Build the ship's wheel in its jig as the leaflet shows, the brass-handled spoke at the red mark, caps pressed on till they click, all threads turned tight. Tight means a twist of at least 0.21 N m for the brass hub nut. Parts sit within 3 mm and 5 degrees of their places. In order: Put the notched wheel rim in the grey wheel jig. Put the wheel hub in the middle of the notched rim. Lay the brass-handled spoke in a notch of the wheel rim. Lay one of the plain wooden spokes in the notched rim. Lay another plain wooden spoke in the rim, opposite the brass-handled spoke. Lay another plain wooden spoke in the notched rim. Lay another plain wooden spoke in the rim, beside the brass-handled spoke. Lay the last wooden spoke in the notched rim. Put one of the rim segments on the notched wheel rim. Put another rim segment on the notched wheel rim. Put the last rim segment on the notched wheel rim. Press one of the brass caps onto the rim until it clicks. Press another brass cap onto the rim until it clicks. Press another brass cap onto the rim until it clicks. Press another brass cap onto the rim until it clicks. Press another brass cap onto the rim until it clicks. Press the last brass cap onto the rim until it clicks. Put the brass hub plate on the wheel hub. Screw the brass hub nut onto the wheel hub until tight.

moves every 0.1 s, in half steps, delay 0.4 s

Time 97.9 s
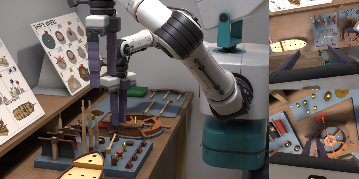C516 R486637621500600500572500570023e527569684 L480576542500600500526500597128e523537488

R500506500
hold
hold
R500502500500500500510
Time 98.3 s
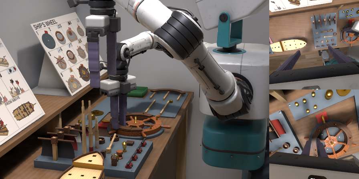C516 R486639621500600500572500570023e527571684 L480576542500600500526500597128e523537488

R500502500500500500507
hold
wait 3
R500492500
R500474500
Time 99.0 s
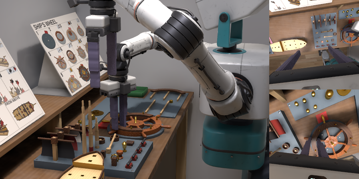C516 R486640621500600500572500570030e527571684 L480576542500600500526500597128e523537488

R505458512500502500500
R512456536500508500500
R523466565500520500500
R536480593500536500500
R541492609500550500500e570494584
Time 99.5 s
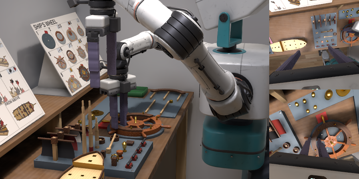C516 R487636621500600500572500569030e528569685 L480576542500600500526500597128e523537488

R541498612499560497500e578498582
R541500612499566497500e582504575
R543502613501568498500e588510569
R543500613501568498500e589510558
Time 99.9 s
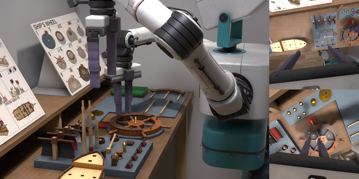C516 R493630637499600500585501553030e540566700 L480576542500600500526500597128e523537488

R543500613501568498500
R541500612501566498500
R541500612501566498500
R541500612503566499500
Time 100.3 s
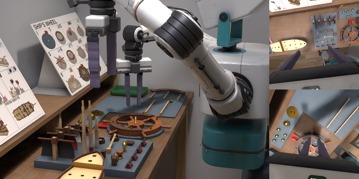C516 R501630659499600499599501513030e554568712 L480576542500600500526500597128e523537488

R541500612503566499500
R541500612501568498500
R541500612501568498500
R540498613503566499500
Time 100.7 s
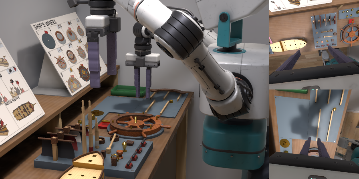C516 R510630683500600499593500462030e574572722 L480576542500600500526500597128e523537488

R541498612503566499500
R541500612503564499500
R540502613503560499500
R538504605501548498500
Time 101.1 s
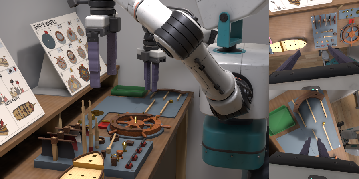C516 R519630708500600499562499421030e591578726 L480576542500600500526500597128e523537488

R534510592500530500500
R524516568503516499500
R515520543
R505518521
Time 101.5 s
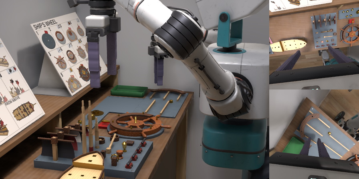C516 R530630735500600499513499401030e602583726 L480576542500600500526500597128e523537488

R501514507502500501500
R499508502
R500504500
R500502500
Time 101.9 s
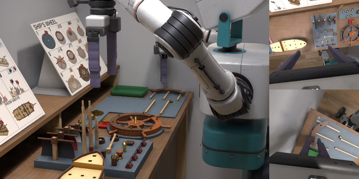C516 R535633748500600499502499400030e603584726 L480576542500600500526500597128e523537488

hold
hold
R502508501
R502516501
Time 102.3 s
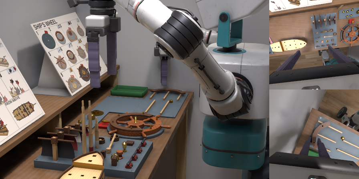C516 R535635749500600500502500400030e604584725 L480576542500600500526500597128e523537488

R502522501500498500500
R500524500
R500522500
R500518500
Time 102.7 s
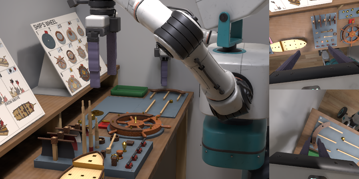C516 R535636749500600500502500400030e604584725 L480576542500600500526500597128e523537488

R500512500
R500506500
R500502500
hold
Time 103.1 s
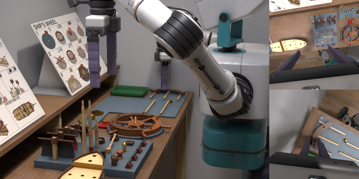C516 R535641749500600500503500400030e605585725 L480576542500600500526500597128e523537488

R500500500500500500470
hold
hold
hold
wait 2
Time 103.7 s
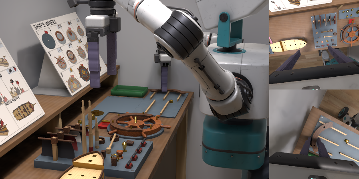C516 R535642749500600500503500400030e606585725 L480576542500600500526500597128e523537488

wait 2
R500480500
R500460496500502500500
R497446476500506500500
R493442451500512500500
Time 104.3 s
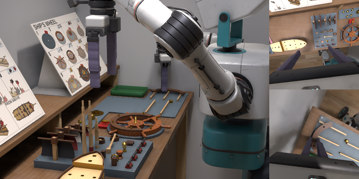C516 R535642749500600500503500400023e606585725 L480576542500600500526500597128e523537488

R491458417498526499500
R489478391498542499500
R487492379498550499500
R486498376498554499500
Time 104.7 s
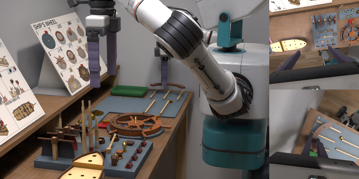C516 R534632744499600500498500400023e605584725 L480576542500600500526500597128e523537488

R486500376498556499500
R487502374497556501500e468482501
R485502373496556500500
R484500375496558500500
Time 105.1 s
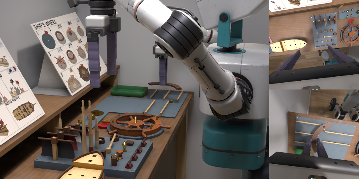C516 R531628719500600501463501407023e603583726 L480576542500600500526500597128e523537488

R486502376498558499500
R487502374498556499500
R485500373497556501500e410462481
R485500373497556501500e404456470
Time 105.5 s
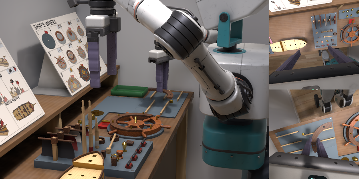C516 R528629692500600501428500431023e593579726 L480576542500600500526500597128e523537488

R485502373496556500500e400452457
R486502376496552500500
R486506388497540501500
R488510402497526501500
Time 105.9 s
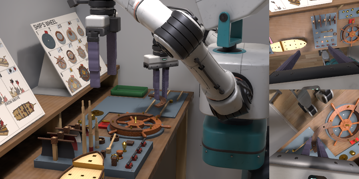C516 R525629665500600502406500467023e573570721 L480576542500600500526500597128e523537488

R492518432
R494524460498504499500
R496520482
R498514492
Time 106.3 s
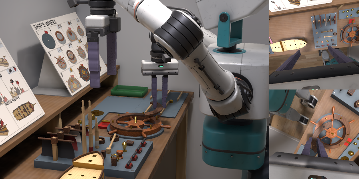C516 R523630641500600501400500496023e553562709 L480576542500600500526500597128e523537488

R499508497497500501500
R500504500
hold
hold
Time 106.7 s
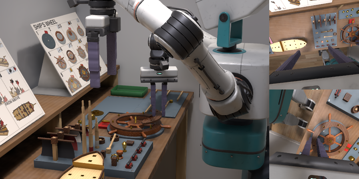C516 R522634635500600501400500498023e548562705 L480576542500600500526500597128e523537488

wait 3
R499502502
R499506502501500498500
R499508502
R500510500
R500512500
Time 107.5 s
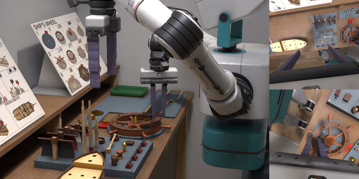C516 R522635635500600500400500498023e548563706 L480576542500600500526500597128e523537488

R500514500
R500514500
R500514500
R500510500
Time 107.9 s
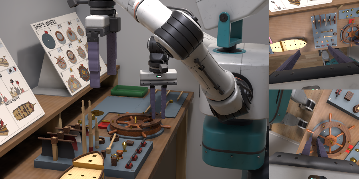C516 R522637636501600500400501498023e547564706 L480576542500600500526500597128e523537488

R500506500
hold
hold
R502502501500500500510
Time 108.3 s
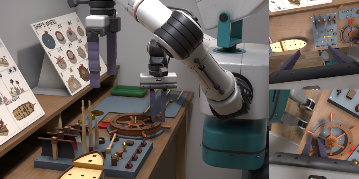C516 R522640636501600500400501498023e547566706 L480576542500600500526500597128e523537488

R502502501500500500507
hold
hold
hold
hold
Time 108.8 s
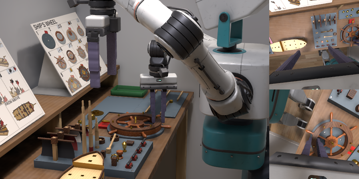C516 R522640636500600500400500498023e547566706 L480576542500600500526500597128e523537488

R498496499
R498480499
R496464500500496500500
R480458503500478500500
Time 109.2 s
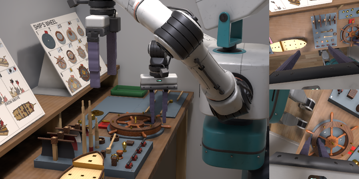C516 R522640636500600500400500498030e547566706 L480576542500600500526500597128e523537488

R460462506500454500494
R449474506498428499500e487504491
R447488505496408498500e482512490
R447494505496400498500
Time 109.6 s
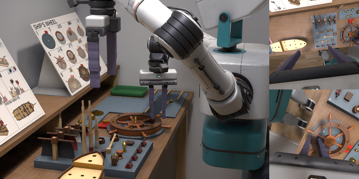C516 R520633636500600500400500491030e547564706 L480576542500600500526500597128e523537488

R446498507497398501500
R446500507498398499500
R446500507498398499500
R446500507498396499500
